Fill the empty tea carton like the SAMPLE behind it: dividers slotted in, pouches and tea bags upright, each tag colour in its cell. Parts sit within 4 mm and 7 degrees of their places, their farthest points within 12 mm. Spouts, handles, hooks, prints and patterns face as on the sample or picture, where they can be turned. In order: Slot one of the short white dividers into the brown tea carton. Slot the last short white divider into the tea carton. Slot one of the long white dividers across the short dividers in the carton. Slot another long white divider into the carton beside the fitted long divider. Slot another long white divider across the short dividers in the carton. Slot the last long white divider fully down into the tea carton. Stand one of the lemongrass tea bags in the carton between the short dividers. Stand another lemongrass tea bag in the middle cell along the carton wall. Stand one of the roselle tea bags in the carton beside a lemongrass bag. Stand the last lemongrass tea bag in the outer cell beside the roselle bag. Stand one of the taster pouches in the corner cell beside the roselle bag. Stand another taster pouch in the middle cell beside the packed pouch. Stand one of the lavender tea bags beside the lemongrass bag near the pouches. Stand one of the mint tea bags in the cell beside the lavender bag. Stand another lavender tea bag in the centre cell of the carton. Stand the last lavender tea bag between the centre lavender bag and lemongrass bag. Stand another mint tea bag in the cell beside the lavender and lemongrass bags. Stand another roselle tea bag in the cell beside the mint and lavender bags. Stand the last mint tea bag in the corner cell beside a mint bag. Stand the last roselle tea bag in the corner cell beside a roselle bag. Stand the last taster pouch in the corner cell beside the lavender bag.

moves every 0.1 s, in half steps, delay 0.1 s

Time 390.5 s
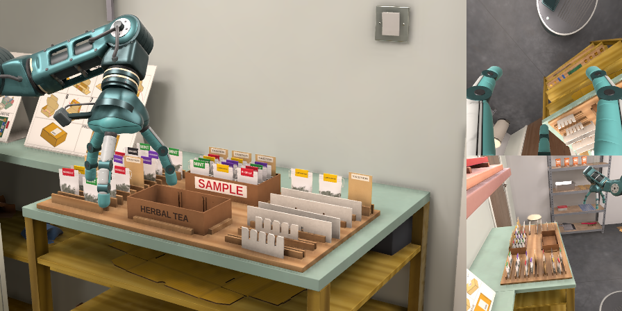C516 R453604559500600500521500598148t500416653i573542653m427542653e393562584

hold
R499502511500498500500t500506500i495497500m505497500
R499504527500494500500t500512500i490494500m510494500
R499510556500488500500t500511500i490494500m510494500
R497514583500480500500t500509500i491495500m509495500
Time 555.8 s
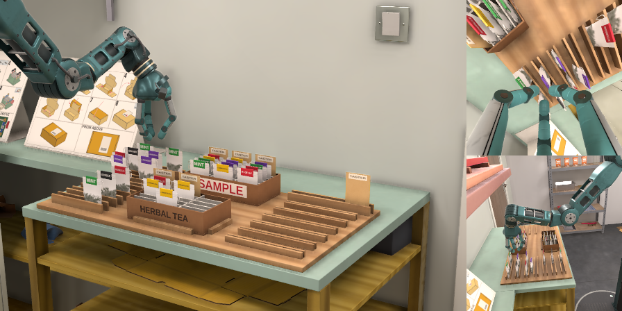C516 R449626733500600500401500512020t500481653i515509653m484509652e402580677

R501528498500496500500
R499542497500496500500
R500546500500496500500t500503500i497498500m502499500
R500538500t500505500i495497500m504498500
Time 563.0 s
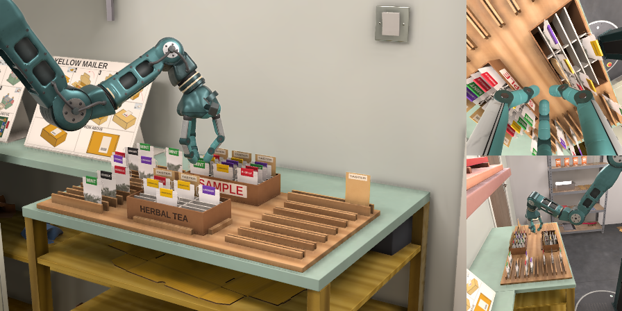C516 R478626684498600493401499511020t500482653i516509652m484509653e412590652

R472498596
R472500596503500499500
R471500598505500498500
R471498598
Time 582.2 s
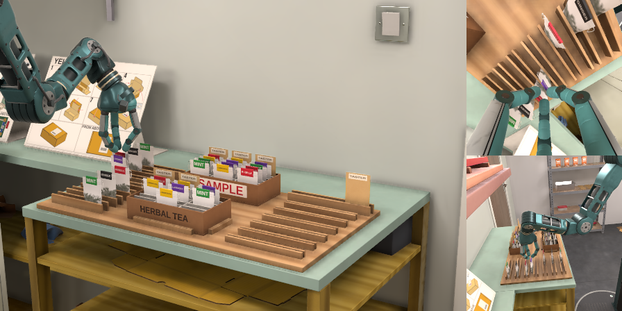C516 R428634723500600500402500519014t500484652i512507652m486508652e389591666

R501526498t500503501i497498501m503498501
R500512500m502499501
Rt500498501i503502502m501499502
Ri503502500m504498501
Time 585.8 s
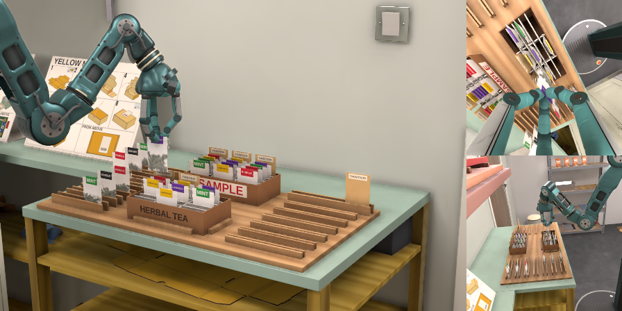C516 R461612665499600495400500508000t500492652i510506651m495503653e402597642

R538524432497496501500
R524540456
R511548481
R502534496
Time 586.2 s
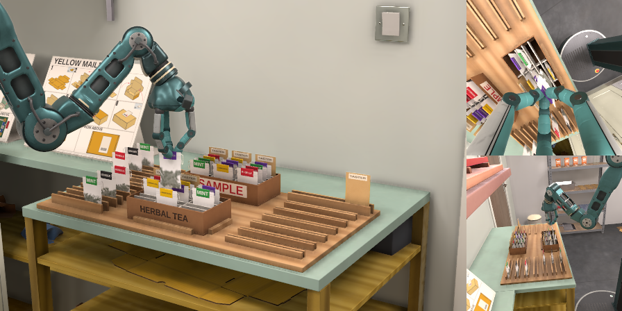C516 R467620655498600494400499506000t500492652i510506651m495503653e400599636

R502514501
hold
R500502500
hold
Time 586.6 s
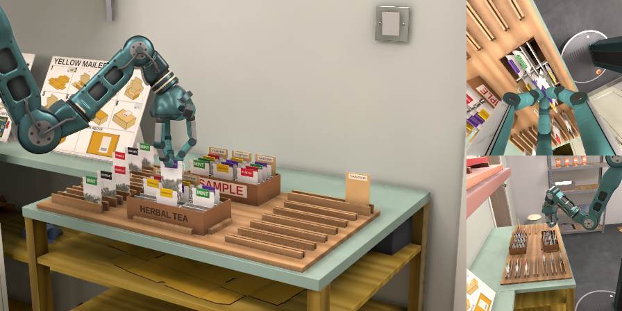C516 R467622655499600494400499506000t500492652i510506651m495503653e399599636

hold
R498502499505502498500
R498508499511504497500
R500514500511504497500
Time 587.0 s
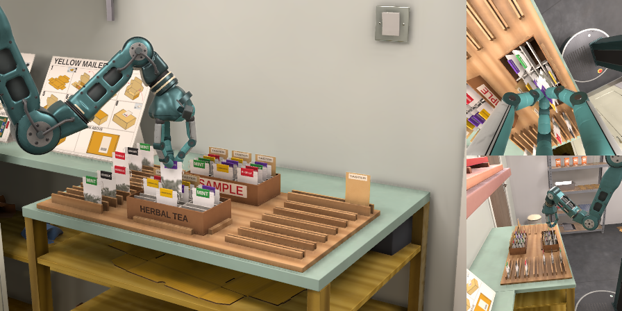C516 R467623655500600498400500508000t500492652i510506651m495503653e398600634

R501520498510504499500
R500534500
R502542501500502500500
R501544503497500501500
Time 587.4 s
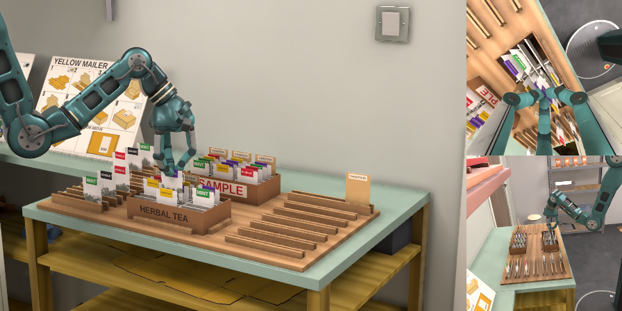C516 R467629655500600502400500510000t500492652i510506651m495503653e395601633

R501542503496500503500m512493492
R501528503t500505497i494496496m508496494
R500512500t500499499i499499499m499501498
Rt500495500i502501501m493504499
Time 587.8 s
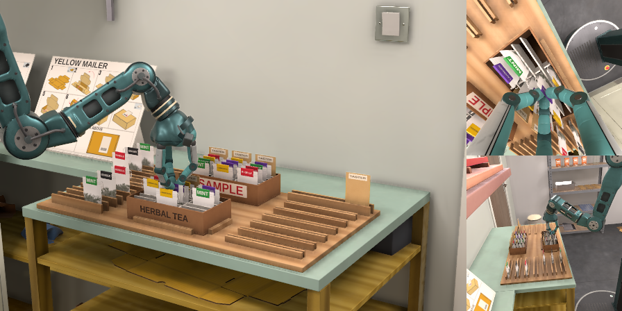C516 R467635656499600500400499510001t500491652i510506651m495503652e394601632

Rt500495500i502501501m493504500
R500500500t500496501i502501501m494504501
hold
Rm499501500
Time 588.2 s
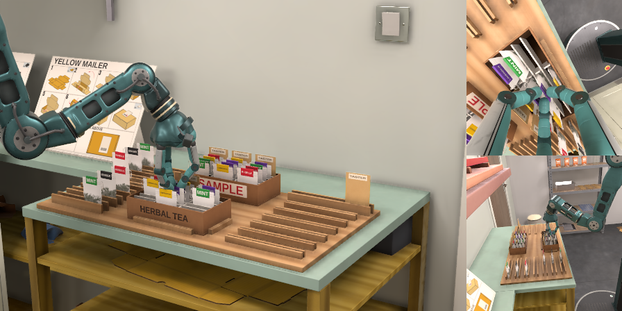C516 R467636655499600501400499510011t500486653i512507652m488507652e393601632

hold
R500498500
R499486502
R496474503
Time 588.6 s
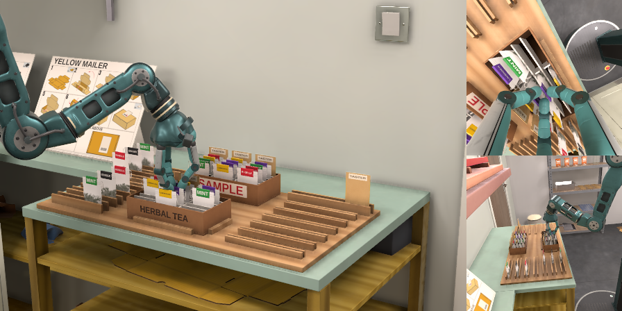C516 R467634656499600501401499510012t500486653i512507652m487507652e394601632

R479472509
R460476519t500497500i502501500m498501500
R436484529498498499500t500496500i503502500m497502500
R418490537
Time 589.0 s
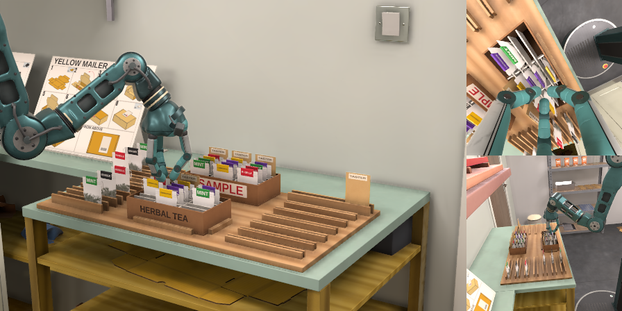C516 R459629659500600500400500509016t500483653i514508652m486508652e390602632

R412492540500496500500
R412492540
R412492538
R412492538499498502500
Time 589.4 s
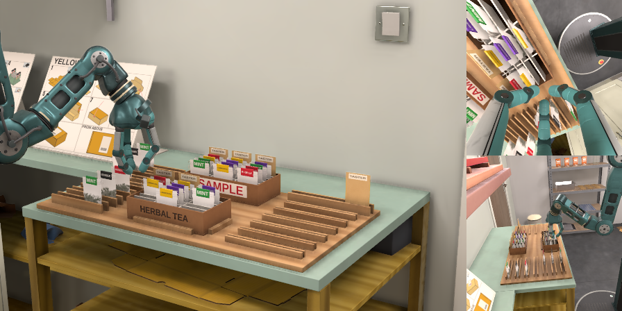C516 R440627668501600500400501508019t500482653i515509652m484509652e381603629

R414494539499496502500
R417494539
R432494531502498501500
R451496523
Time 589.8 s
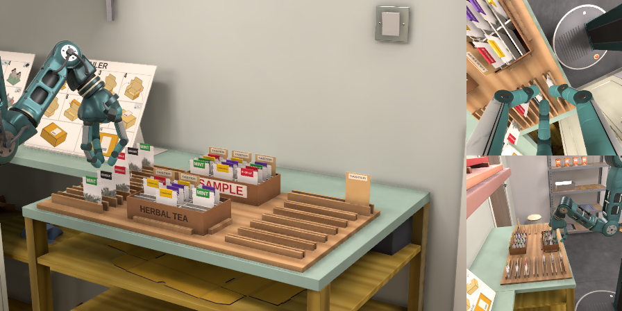C516 R422626676501600500400501505019t500482653i515509652m484509652e377603627

R472498514
R487498507
hold
hold
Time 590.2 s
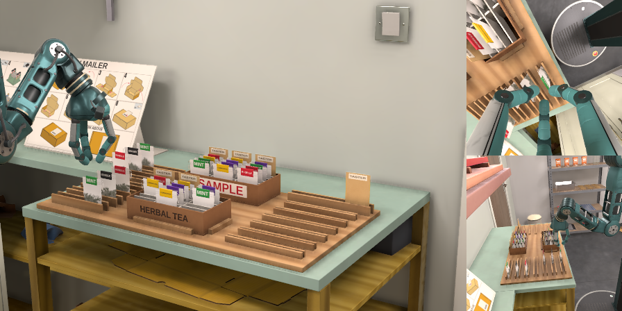C516 R418626678501600500400501505019t500482653i515509652m484509652e377603628

hold
R500514500
R500530500499498502500
R500542500
R501546503500498500500t500504500i498499500m502499500
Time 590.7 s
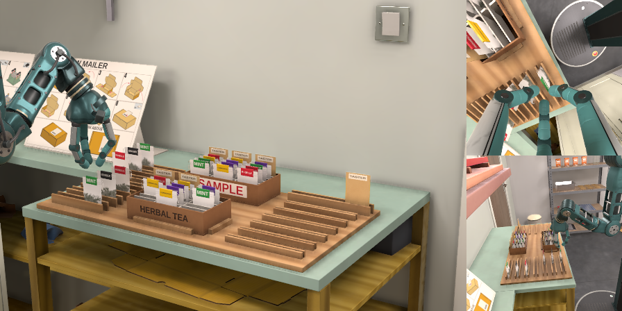C516 R418630678500600500400500504019t500482653i515509652m484509652e376603625

R501540503t500506500i496497500m504498500
R500526500t500506500
R500512500t500506500i495497500m504498500
Rt500506500i495497500m504498500
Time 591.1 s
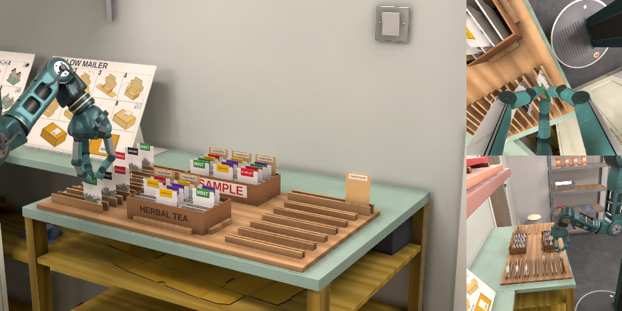C516 R418637678500600500400500504010t500488653i512507653m488507652e375603623

Rt500506500i495497500m504498500
Rt500500499i500500499m504497500
Rm505497500
Rt500499499m505497500
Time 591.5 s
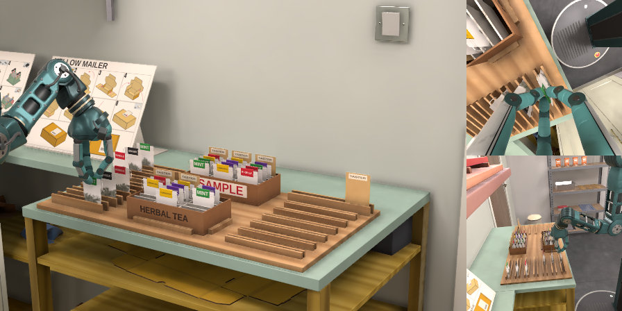C516 R418637678500600500400500504005t500491653i511506653m491505653e375603623

R500498500t500503499i496497498m502499498
R500486500t500507497i491495496m505497495
R500470500t500510496i487493494m509495493
R503452499i487493493m510494493
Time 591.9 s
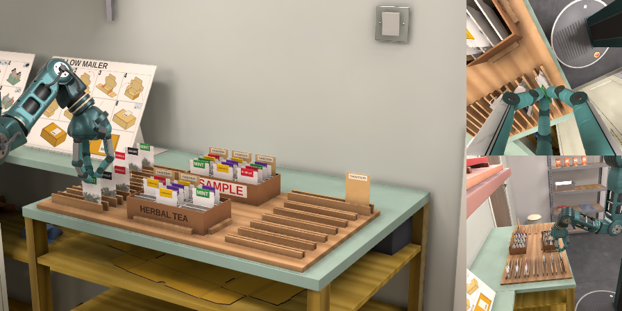C516 R418635678500600500400500504002t500492652i510506652m493504652e375603624

R511442497t500508496
R533452486
R556468476498502499500
R576482466
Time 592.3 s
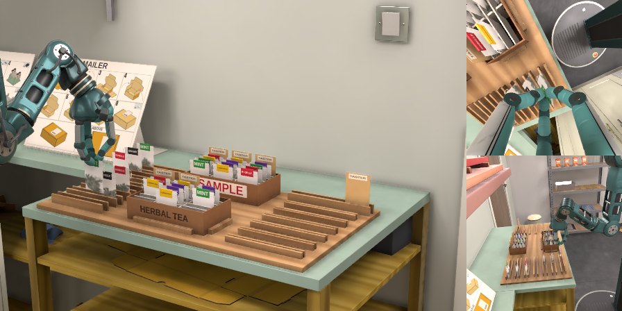C516 R423625676500600500400500504000t500493652i509505652m493504651e378603629

R587490463499502497500
R589494463
R586494465
R572494469499500497500
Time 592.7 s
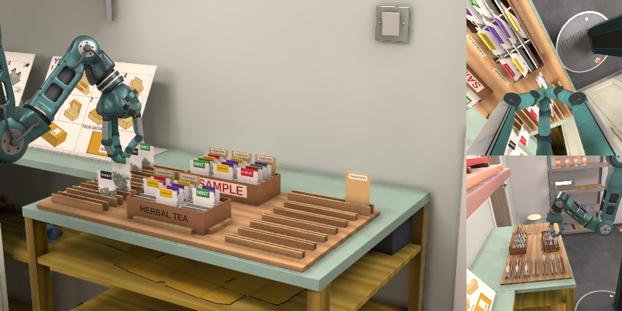C516 R442623668501600499400501505000t500493652i509505652m493504651e385602633

R552494476
R528496486499502497500
R512498495
R503500499499500497500
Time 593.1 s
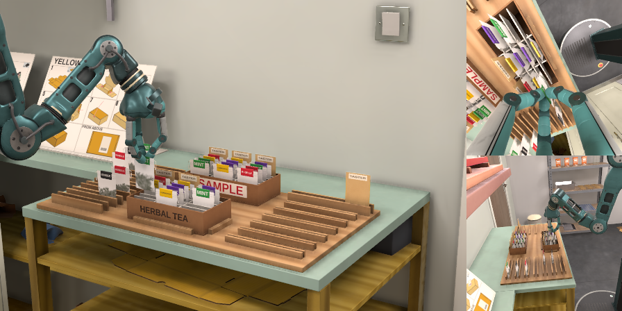C516 R451622664502600499400502506000t500493652i509505652m493504651e389602634

hold
hold
R499508502499500497500
R497518501500498496500
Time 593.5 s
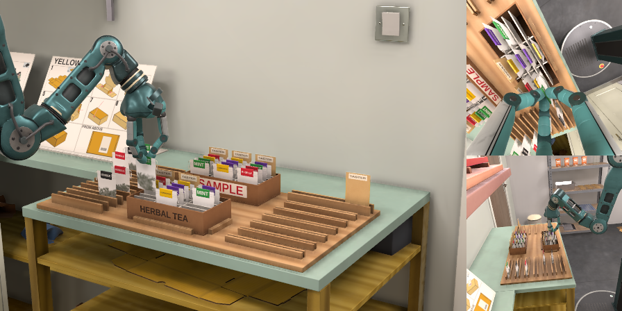C516 R452622664503600499400503506000t500493652i509505652m493504651e388602633

R497526501
R497532501
R500538500
R502544501
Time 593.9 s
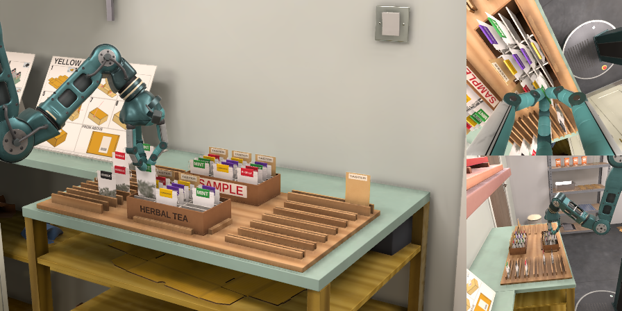C516 R451628664505600499400505505000t500493652i509505652m493504651e384603631

R502542501
R500534500t500506497i492495496m507496496
R500520500t500502499i497498499m503499499
R500510500t500499500i501500500m499500500
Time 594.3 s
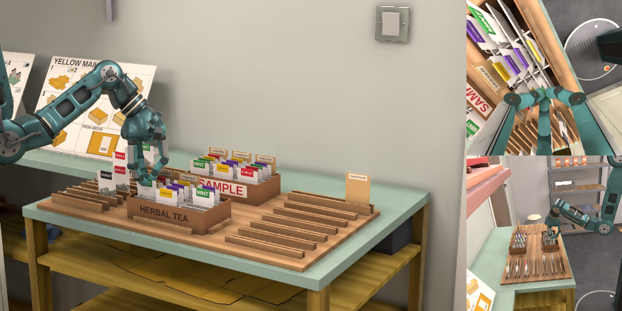C516 R451636664504600499400504505001t500493652i509505652m493504652e382603629

Rt500499500m499501500
Rt500498500i501501500m498501500
Rt500498500i502501500m498501500
Rt500497499i502501499m497502499
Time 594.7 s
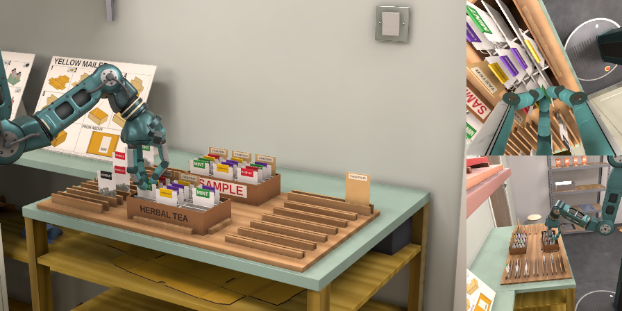C516 R451637664505600499400505505005t500491652i511507653m491505652e381603629

Rt500497500i502501499
R500496500t500497500m498501500
R499482502i499500500m499501501
R499468506t500495500i502501500m496502501
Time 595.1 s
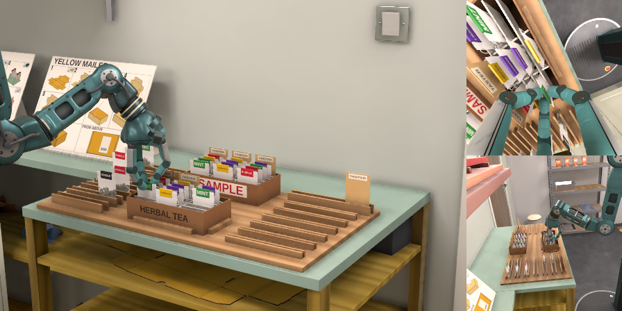C516 R451636664505600499400505505010t500487652i513508652m489506651e382603629

R493462526t500495501m496503501
R482466549i503502500
R473478574499502502500t500498500
R468490592
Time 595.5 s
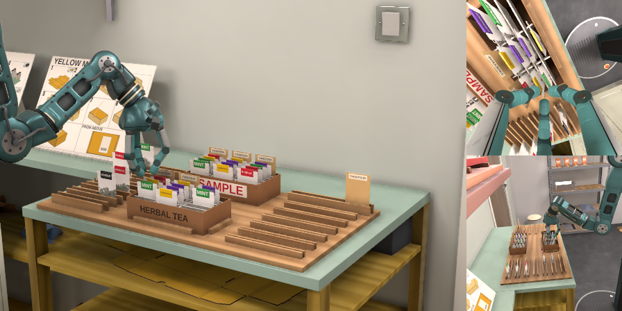C516 R449629671505600499400505505018t500482653i515509652m485509652e386602635

R465496600501502503500
R464496601
R465494600501502503500
R465494600
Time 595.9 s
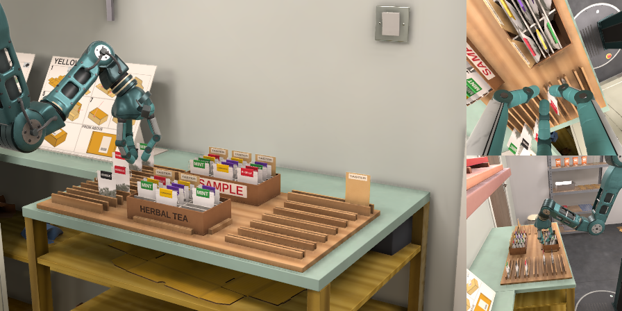C516 R441628693504600499400504506020t500482652i516509652m485509652e389599647

R465496600503500504500
R464496599503500504500
R465496597501502503500
R466496595501502503500
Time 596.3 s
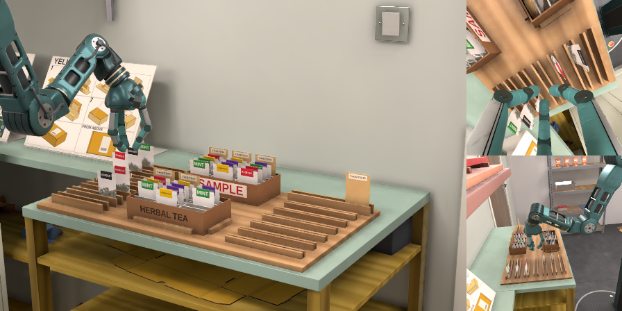C516 R433627715502600499400502507020t500482652i516509652m485509652e391593662

R472496580
R481496560504500502500
R488498534
R495498513
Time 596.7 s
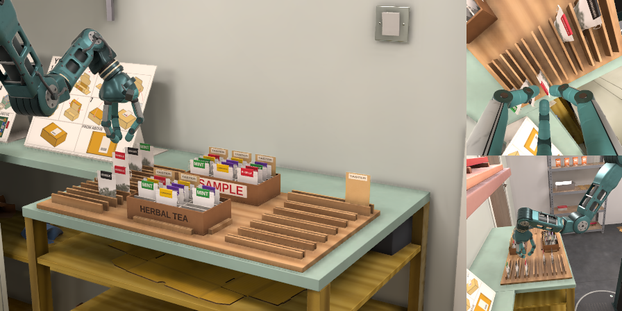C516 R428626730500600500400500508020t500482652i516509652m484509652e391587672

hold
R500500500500500500500
hold
hold
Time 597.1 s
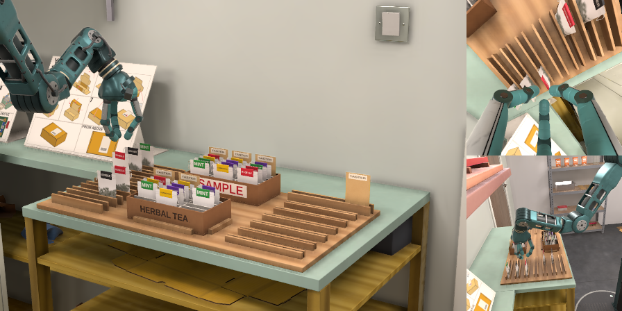C516 R427626731500600500400500508020t500482652i516509652m484509652e391587672

R500514500
R501528498500502500500
R501540498
R502546501t500502500i498499500m502499500
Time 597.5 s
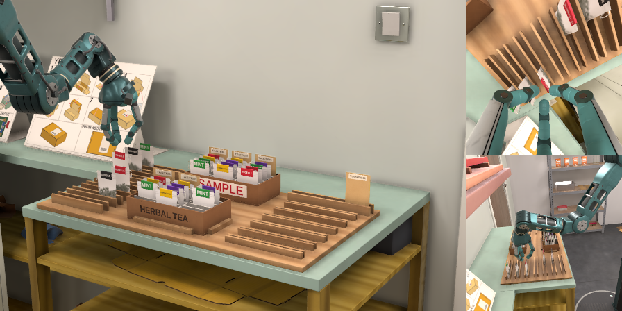C516 R427631731500600500400500509020t500482652i516509652m484509652e390588672

R500538500t500505500i496498500m504497500
R500526500
R500512500t500505500i496498500m505497500
Rt500504500i496498500m505497500
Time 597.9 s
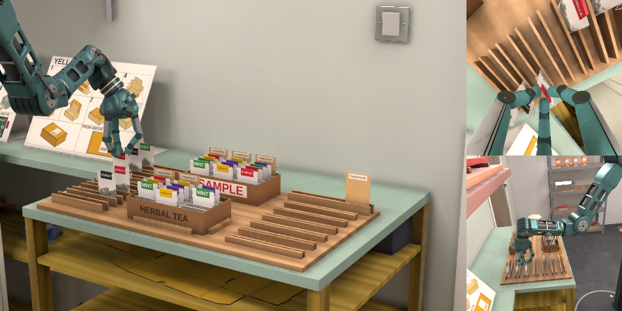C516 R428637731500600500400500509010t500487652i513507652m489507653e390588671

Rt500504500i496498500m505497500
R500500500t500505500i496498500m505497500
Rt500505500i500500499m501500499
Rt500505500i500500499
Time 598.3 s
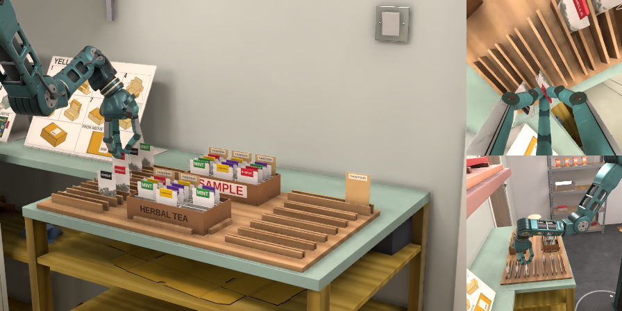C516 R428637731500600500400500509004t500491653i511506653m492505653e390588671

Rt500502498i495497497m505497497
Rt500504496i490494495m510494495
R500498500t500507495i486492493m514492493
R500482500m512493493
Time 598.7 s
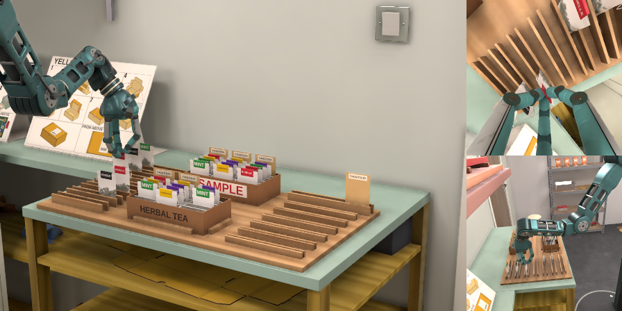C516 R428637731500600500400500509001t500492652i510506652m494504652e390588671

R500462500
R500444500
R500432500
R500426500
